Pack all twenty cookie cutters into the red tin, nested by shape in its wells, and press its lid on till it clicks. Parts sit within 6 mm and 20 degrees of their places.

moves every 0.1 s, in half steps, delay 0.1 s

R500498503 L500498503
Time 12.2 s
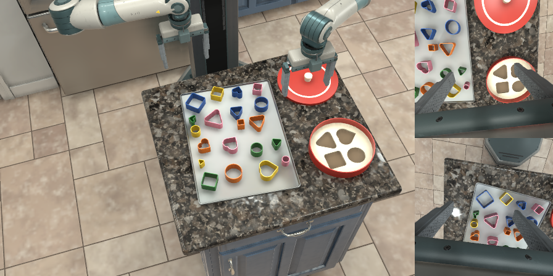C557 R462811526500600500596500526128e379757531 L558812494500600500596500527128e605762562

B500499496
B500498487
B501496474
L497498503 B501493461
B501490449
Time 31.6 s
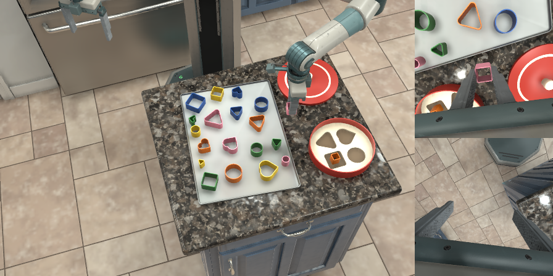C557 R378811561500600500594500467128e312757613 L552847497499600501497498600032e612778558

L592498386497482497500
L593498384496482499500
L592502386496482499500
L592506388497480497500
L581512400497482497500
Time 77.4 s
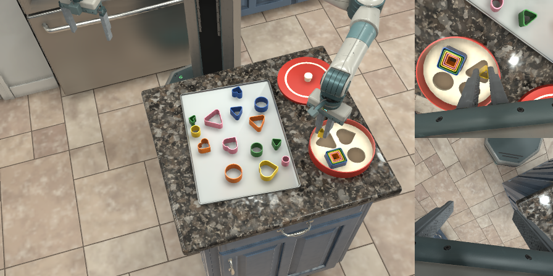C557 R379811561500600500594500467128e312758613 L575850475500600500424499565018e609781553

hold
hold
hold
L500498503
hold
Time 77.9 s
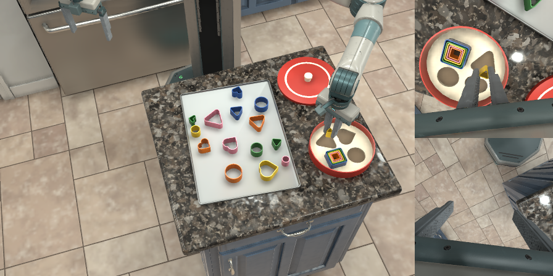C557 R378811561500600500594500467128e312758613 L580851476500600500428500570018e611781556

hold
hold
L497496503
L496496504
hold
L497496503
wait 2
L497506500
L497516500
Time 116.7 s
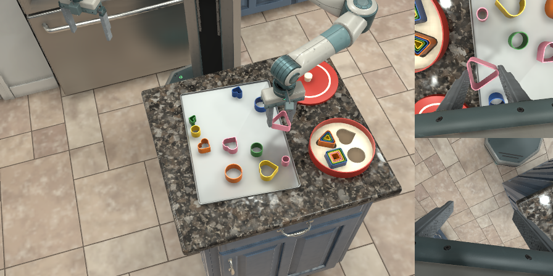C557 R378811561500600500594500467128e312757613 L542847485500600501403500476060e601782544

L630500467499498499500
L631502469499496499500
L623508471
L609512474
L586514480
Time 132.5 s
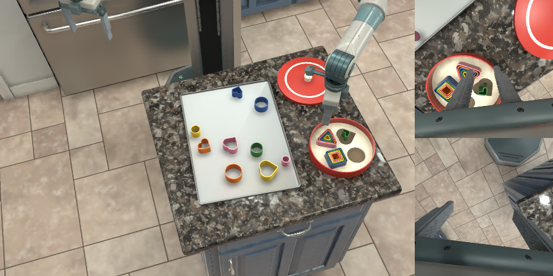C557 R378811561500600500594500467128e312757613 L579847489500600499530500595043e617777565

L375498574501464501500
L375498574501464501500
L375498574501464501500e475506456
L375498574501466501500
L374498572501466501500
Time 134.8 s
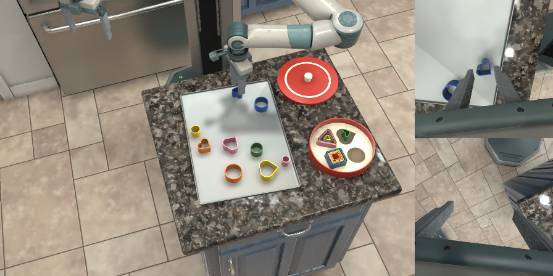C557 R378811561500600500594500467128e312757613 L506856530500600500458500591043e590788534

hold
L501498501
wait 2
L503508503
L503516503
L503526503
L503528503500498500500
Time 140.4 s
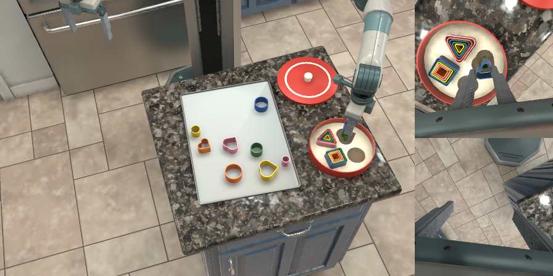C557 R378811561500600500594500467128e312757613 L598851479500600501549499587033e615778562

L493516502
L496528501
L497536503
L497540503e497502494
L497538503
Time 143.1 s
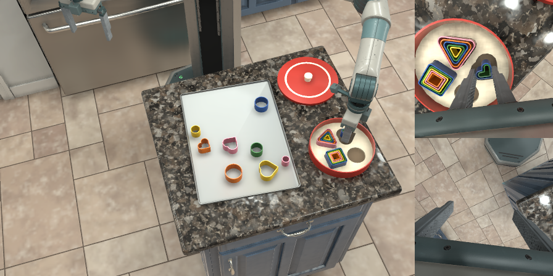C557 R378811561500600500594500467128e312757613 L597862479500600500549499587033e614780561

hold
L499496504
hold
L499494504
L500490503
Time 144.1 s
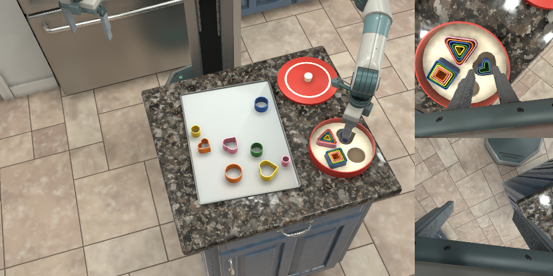C557 R378811561500600500594500467128e312757613 L596853479500600500549500587039e615778562

L422464500500482500500
L397478497500480500500
L378486499500478500500
L368492498500478500500
L364494499500478500500
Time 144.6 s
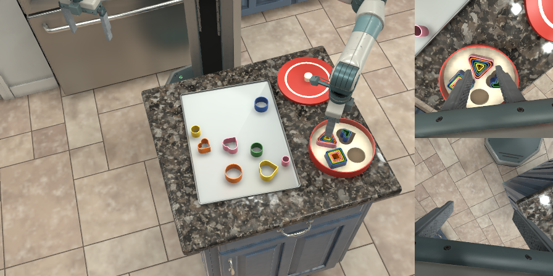C557 R378811561500600500594500467128e312757613 L578848478500600500537500593051e612778557

L364496499500478500500
L364498499500478500500e448506436
L364498499500476503500
L364496499500478503500
L364496499500478503500
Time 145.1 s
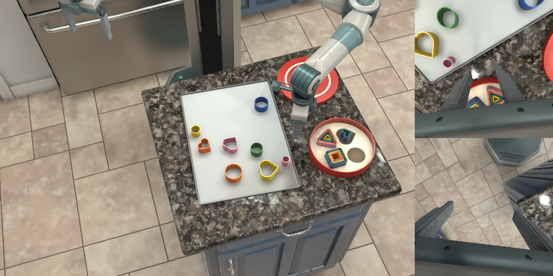C557 R378811561500600500594500467128e312757613 L550847477500600500521500598051e603780546

L364496499500478500500
L364496499500478500500
L364498499500478500500
L363498498500478500500
L364498496499478501500
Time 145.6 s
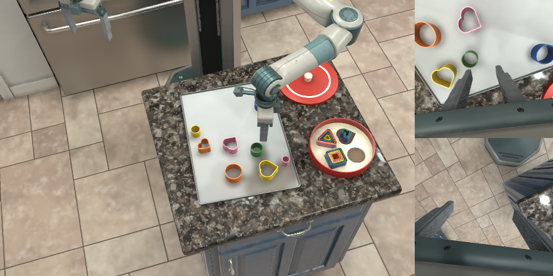C557 R378811561500600500594500467128e312757613 L522847476500600500505500600051e589783532

L366496498499478501500e404504440
L366498498499478501500
L364504499500478500500
L366516500500478500500
L378526499500478500500
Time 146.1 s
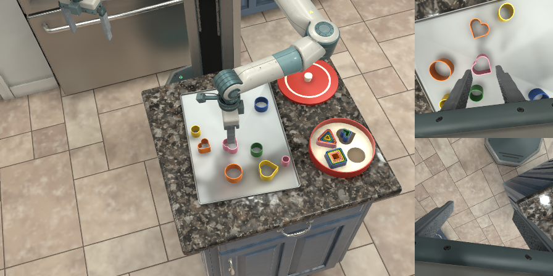C557 R378811561500600500594500467128e312757613 L494848475500600500489500599051e569784520

L395536499499480501500
L422538500499484501500
L448534502499490501500
L470522502499494501500
L487512502
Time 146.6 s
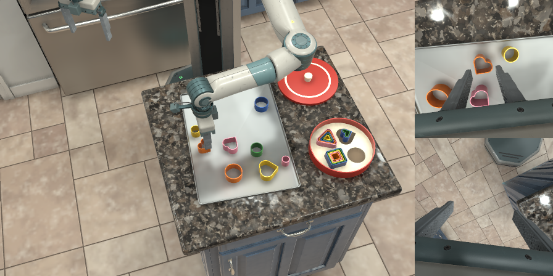C557 R378811561500600500594500467128e312757613 L476855474500600501477499597051e552788514

hold
hold
hold
hold
L504506501
L506516503
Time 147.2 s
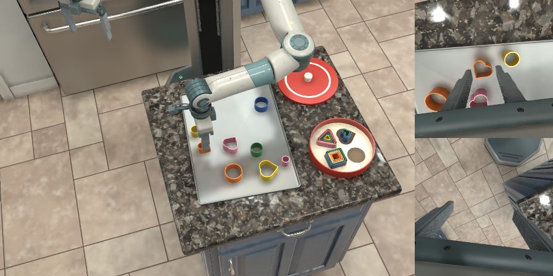C557 R378811561500600500594500467128e312757613 L475856474500600500477500597051e551789514

L506524503
L503528503
L501522501
L501516501
L501508501
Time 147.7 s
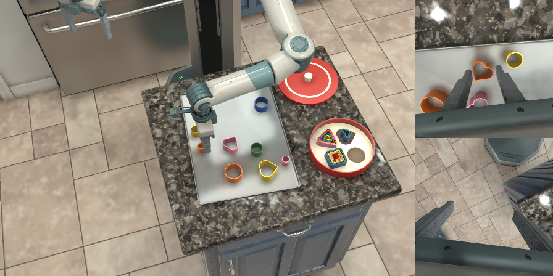C557 R378811561500600500594500467128e312757613 L475861474500600500477500597051e551792514

hold
hold
L501498501500500500490
hold
L500500503
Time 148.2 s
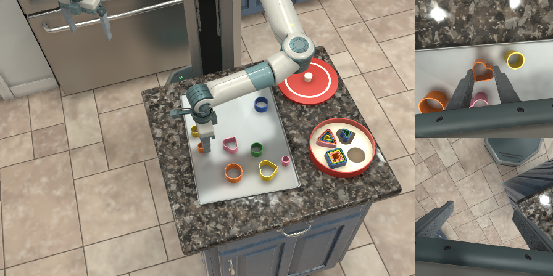C557 R378811561500600500594500467128e312757613 L475862474500600500477500597041e551792514

L500498503500500500497
hold
L501498501500500500496
L501498501500500500504
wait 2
L500494503
L500484503
L500454503
L504426501
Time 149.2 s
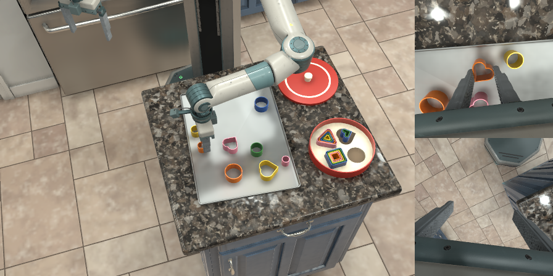C557 R378811561500600500594500467128e312757613 L475861474500600500477500597041e551792514

L514424503500496500500
L533438504500490500500
L561460506500484500500
L588472507500478500500
L615484508500476500500
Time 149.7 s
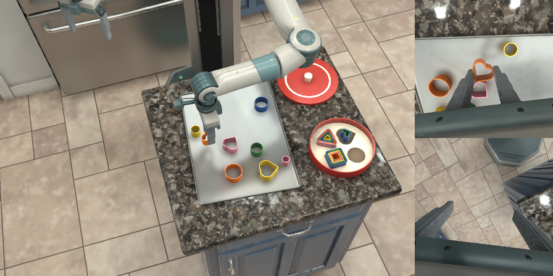C557 R378811561500600500594500467128e312757613 L481848475500600500471500596041e555786515

L633490509500474500500
L644494509500474500500
L649496511500472500500e604490557
L649498511501472499500e600488561
L647498512501472499500e594488564
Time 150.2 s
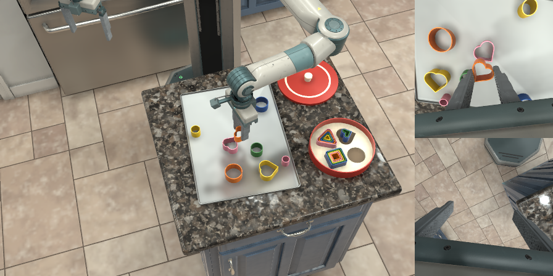C557 R378811561500600500594500467128e312757613 L506847476499600499455500589041e577785524

L647498512501474499500e593486568
L647498512500474500500
L649498511500474500500
L649496511500474500500
L647498512501472499500
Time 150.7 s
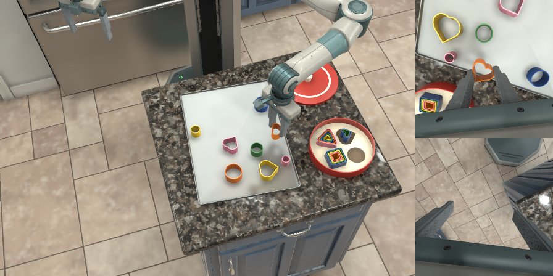C557 R378811561500600500594500467128e312758613 L540847478499600500438500578041e597782539

L647498512501472499500
L646498511500474497500
L646498511499474499500e548484563
L646500511499474499500e542484560
L646504511499472499500
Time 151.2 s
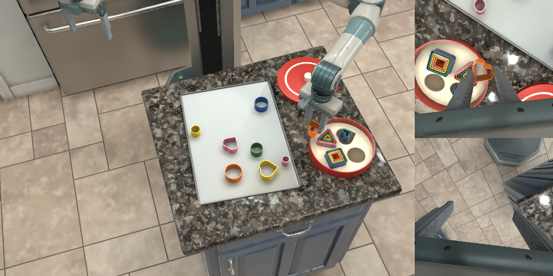C557 R378811561500600500594500467128e312758613 L570847480500600500424499565041e609780554

L632510511499474499500
L610514510499478499500
L582514507499482499500
L555514506501488499500
L530508504
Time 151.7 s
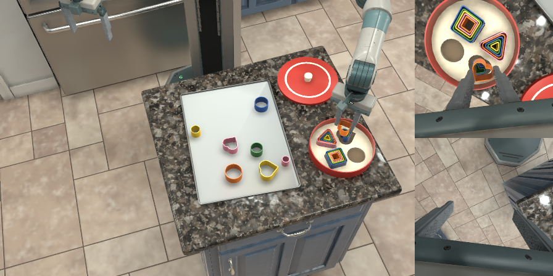C557 R379811561500600500594500467128e312757613 L594850481500600500414500551041e616778563

hold
L503498503499498499500
hold
hold
hold
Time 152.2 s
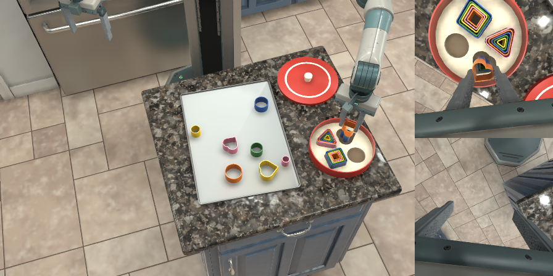C557 R378811561500600500594500467128e312757613 L597851481500600500413500549041e616778564

L497506503
L496518504
L496530504
L497536503
L497538503
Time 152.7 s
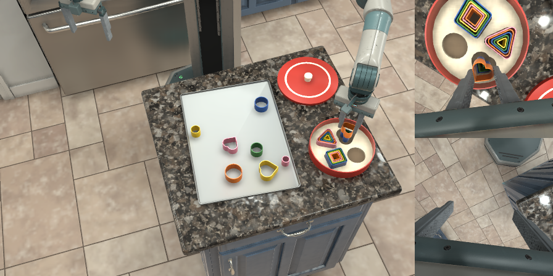C557 R378811561500600500594500467128e312757613 L596855482500600500413500549041e616778564

L499538501
L499530501
L499522501
hold
hold
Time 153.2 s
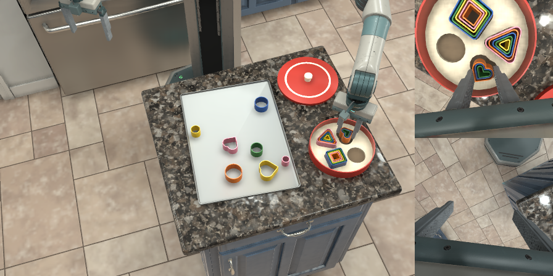C557 R378811561500600500594500467128e312757613 L596861481500600500413500549041e616780563

hold
hold
L499500504500500500510
L499500504500500500506
hold
hold
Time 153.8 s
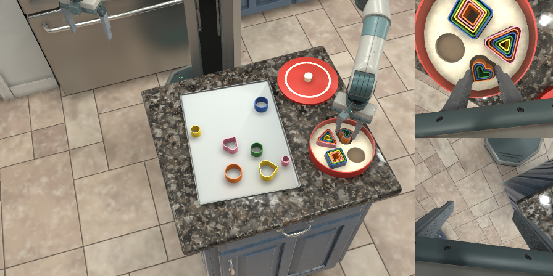C557 R378811561500600500594500467128e312757613 L596862482500600500413500549047e616780563

hold
L499492501
L499484501
L499460501
L497436503500498500500
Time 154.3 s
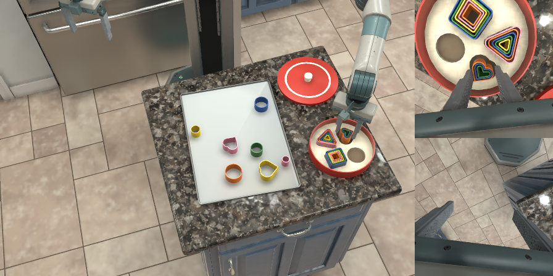C557 R378811561500600500594500467128e312757613 L596861482500600500413500549047e616780563

L487428502500496500500
L470436502500492500512
L443452501500486500500
L418466495500480500500
L394478494500476500500
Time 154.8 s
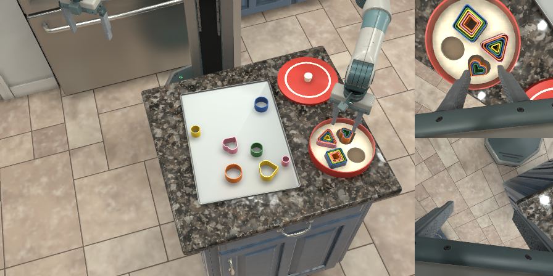C557 R378811561500600500594500467128e312757613 L591849481500600500410500544059e616778563

L377486495500476500500e470508451
L367490493500476500500e462508444
L364494493500476500500e457508438
L363496495501476501500e451512436
L363498495501476501500e445514433
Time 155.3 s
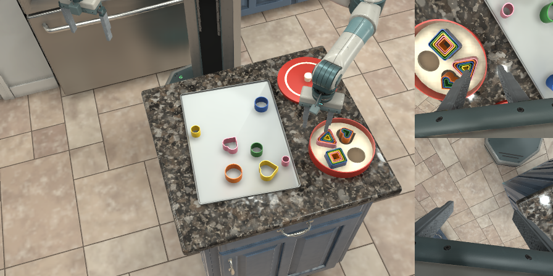C557 R378811561500600500594500467128e312757613 L565847479500600500404500528059e610779554

L363498495501474501500e441514432
L363498495500474500500e434510427
L363496495500476500500e430512429
L363496495500476500500
L363496495499476501500
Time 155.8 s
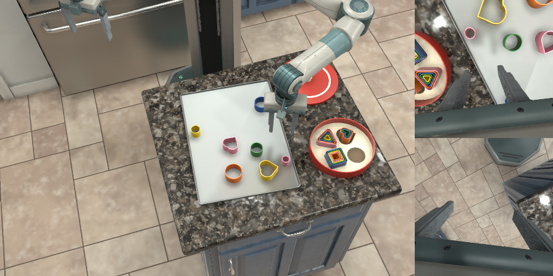C557 R378811561500600500594500467128e312757613 L537847477500600500401500510059e598782540

L364500493499476501500
L364506493499476501500
L367516493500476500500
L378528496500476500500
L397536497500478500500
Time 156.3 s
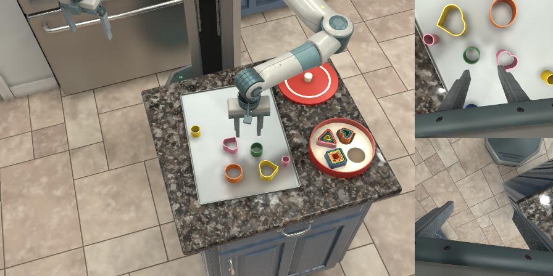C557 R378811561500600500594500467128e312757613 L512848476500600500400500495059e580785526

L424536498499484501500
L448532499499490501500
L472520500499494501500
hold
hold
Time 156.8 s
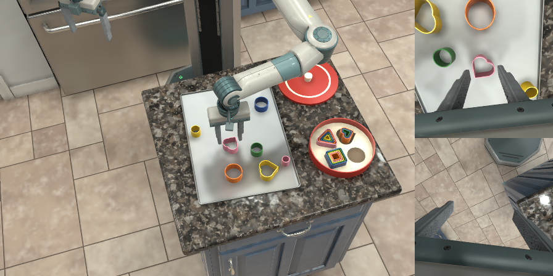C557 R378811561500600500594500467128e312757613 L496855475500600500401500483059e568789520

hold
hold
L501508501
L504518501
L504528501
L501530501
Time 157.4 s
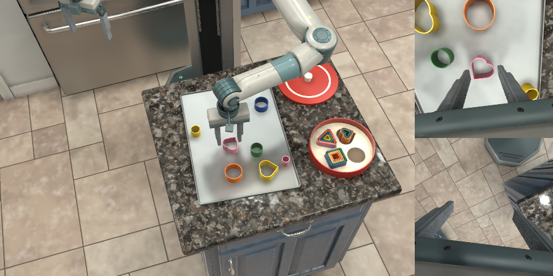C557 R378811561500600500594500467128e312757613 L496858475500600500401500483059e568790520

L501524501
L500518503
hold
hold
hold
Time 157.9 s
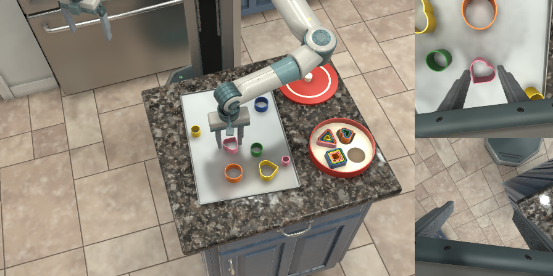C557 R378811561500600500594500467128e312757613 L496862475500600500401500483059e568793521

L501498501500500500490
hold
hold
L499500501
L499498501500500500494
hold
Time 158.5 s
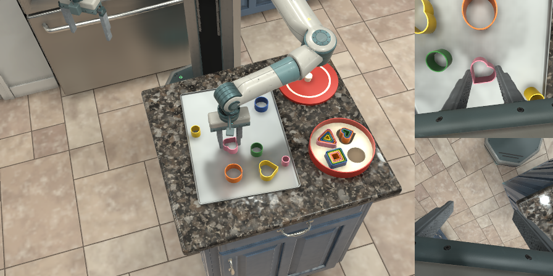C557 R378811561500600500594500467128e312757613 L496862474500600500401500483049e568793521

hold
L500494503
L500484503e496490496
L501454501e497476494
L504426501500502500500e498462493
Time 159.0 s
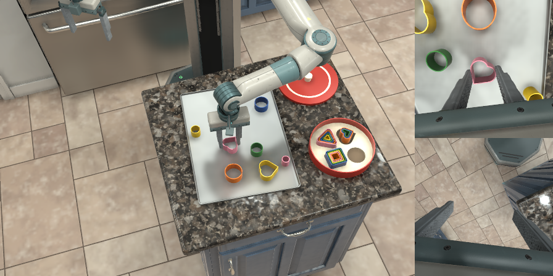C557 R378811561500600500594500467128e312757613 L496861474500600500401500483049e568792521

L513424504500504500500
L528438505500508500500
L555460506500514500500
L582474507500520500500
L606484508500524500500
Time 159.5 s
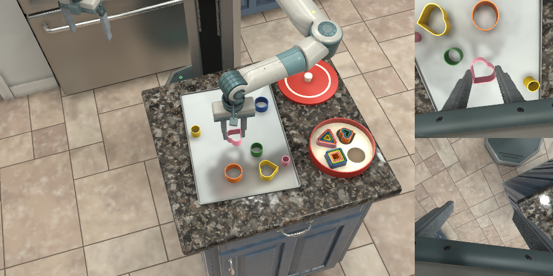C557 R378811561500600500594500467128e312757613 L500849475500600500401500487049e572786522

L623488511500524500500
L632492511500524500500
L633496512501524499500
L635498514501524499500
L636498512501524499500
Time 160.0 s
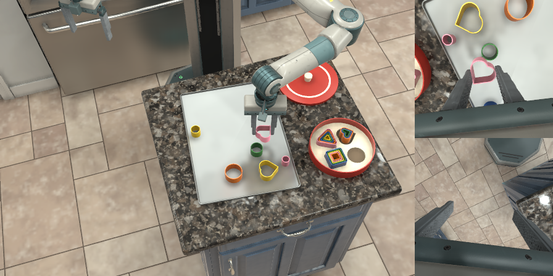C557 R378811561500600500594500467128e312757613 L527847477500600500400500506049e589784533

L636498512500524500500
L635498511500524500500
L635498511499526499500
L635496511499526499500
L636496512499524499500
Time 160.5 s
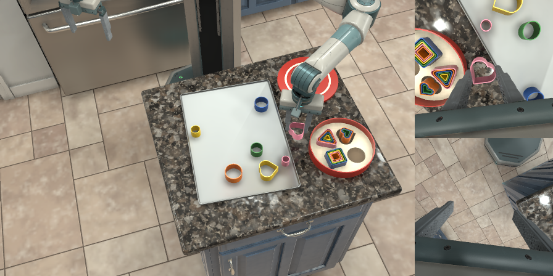C557 R378811561500600500594500467128e312757613 L555847478500600500403500524049e604781547

L636498512500524500500
L636502512500524500500
L632506511499524499500
L618510511499524499500
L601514509499520499500
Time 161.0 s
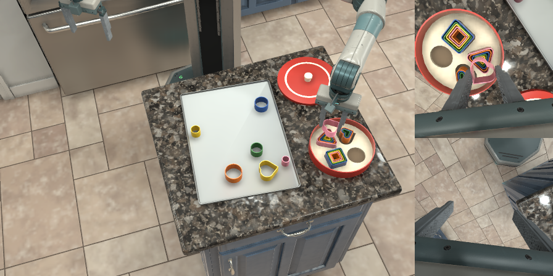C557 R378811561500600500594500467128e312757613 L583848480499600500408499540049e613779559

L575514509500516497500
L551512508500512497500
L528506505
hold
L503500503
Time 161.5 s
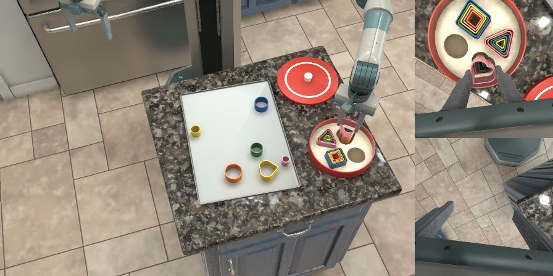C557 R378811561500600500594500467128e312757613 L596851481500600500413500549049e616778564

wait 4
L497496503
hold
hold
L494504503
L494514503
L496528504
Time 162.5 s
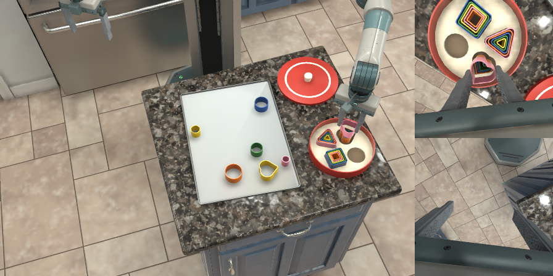C557 R378811561500600500594500467128e312757613 L596851481500600500413500549049e616778564

L497534503499500501500
L499538501
L500536503
L500530503
L500522503
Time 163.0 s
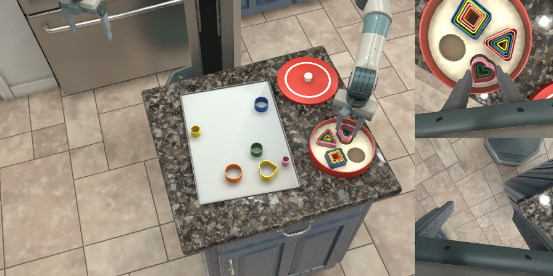C557 R378811561500600500594500467128e312757613 L596859481500600500413500549049e616779564

hold
hold
hold
hold
L497498503500500500510
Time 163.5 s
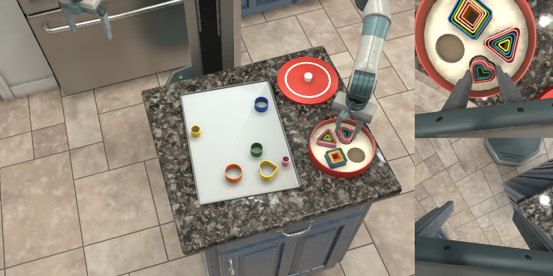C557 R378811561500600500594500467128e312757613 L596862481500600500413500549049e616780564

L497498503500500500506
hold
hold
L500494503
L500490503
L500472503
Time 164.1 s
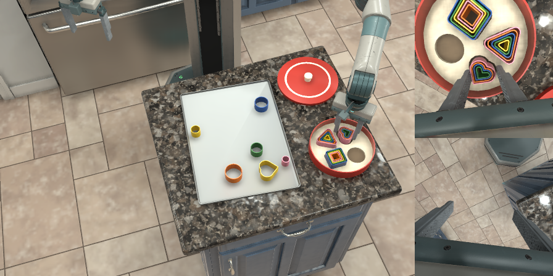C557 R378811561500600500594500467128e312757613 L596862482500600500413500549055e616780564

L499446501
L493430499
L480430495500502500500
L460444486500504500512e485494472
L437460475501506499500e474498455
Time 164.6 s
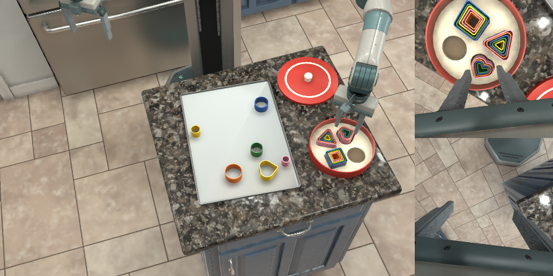C557 R378811561500600500594500467128e312757613 L594851481499600499413500550055e616779564

L416472463501506499500
L398482453500506500500
L385488449500506500500
L380492448500506500500
L378494448500506500500
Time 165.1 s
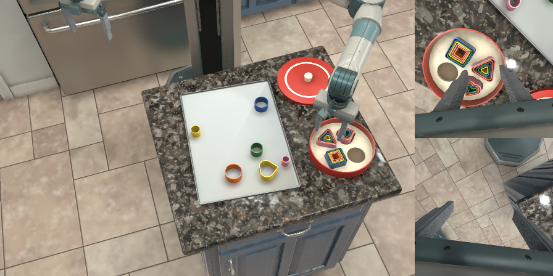C557 R378811561500600500594500467128e312757613 L576847472500600500415500553067e609779553

L378496448500506500500
L378498448500506500500
L376498447500506500500e414506422
L378502445497506500500
L378508445497506500500
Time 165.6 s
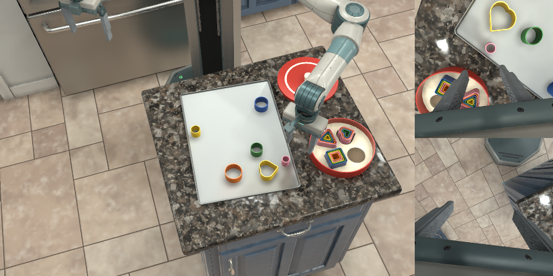C557 R378811561500600500594500467128e312757613 L551847460500600501418499557067e594782536

L386520451499506499500
L398530456500506500500
L419536466500506500500
L442536477
L464528488
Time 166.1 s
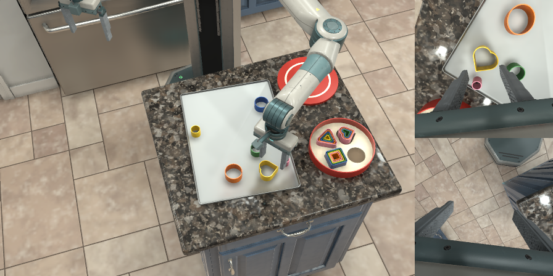C557 R378811561500600500594500467128e312757613 L530852450500600501420499560067e575785523

hold
L494506500
hold
hold
hold
L500506503
